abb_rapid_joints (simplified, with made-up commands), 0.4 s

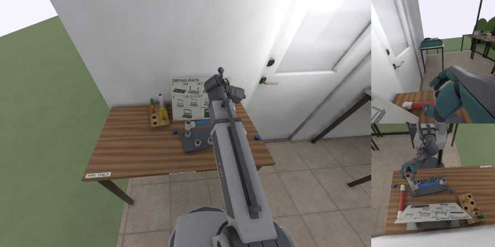R joints -13 107 64 -50 -84 121, 688 -11 295, 68 -10 -73, -14 -99 1, 40, tips 15 20 122, 24 75 123, 6 75 123, -8 29 75, -18 31 68. Torso joints 532. Base. Camera 37 181 747, 67 8 -74, 12 -99 0
MoveAbsJ [-13.5,107.5,64.3,-50.3,-84.5,121.0], v10, fine, tool0;
g_MoveTo 39.5;
Set_thumb [15.0,20.5,121.8];
Set_index [23.8,74.8,122.6];
Set_middle [6.4,75.2,122.7];
Set_ring [-8.1,29.2,74.7];
Set_little [-18.2,31.3,67.6];
Set_torso [531.9];
Set_base [0.0,0.0,0.0];

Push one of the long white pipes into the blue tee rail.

MoveAbsJ [-12.8,106.8,105.1,-49.4,-83.5,121.6], v500, fine, tool0;
g_MoveTo 40.2;
Set_thumb [15.1,19.9,121.8];
Set_index [23.8,75.0,122.6];
Set_middle [6.3,75.5,122.7];
Set_ring [-9.1,30.9,77.9];
Set_little [-18.4,32.9,70.4];
Set_base [-0.1,0.1,0.0];
